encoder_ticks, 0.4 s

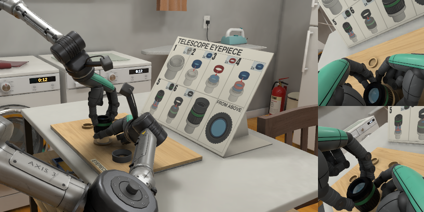R joints 60 35 -64 93 -70 38 -162, 489 78 42, -45 77 -44, 86 51 0, 25, tips 15 21 124, 15 77 125, 7 45 63, -10 43 56, -22 42 51. L joints 132 31 -121 117 74 -75 107, 490 82 81, -2 0 -100, -94 -35 2, 41, tips 15 -18 124, 24 -75 125, 6 -74 125, -10 -40 62, -21 -40 55. Torso joints 224. Camera 44 -739 398, 59 76 -29, 80 -60 3
2736,2447,1317,3106,1252,2479,210,25,15,21,124,15,77,125,7,45,63,-10,43,56,-22,42,51,3549,2398,674,3380,2894,1196,3261,41,15,-18,124,24,-75,125,6,-74,125,-10,-40,62,-21,-40,55,224

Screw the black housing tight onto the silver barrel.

2736,2447,1317,3105,1253,2480,209,10,18,50,115,18,49,118,7,45,63,-10,43,56,-21,42,51,3531,2581,660,3406,2932,1519,2637,27,17,-45,117,22,-59,122,6,-60,121,-10,-41,57,-21,-40,52,224
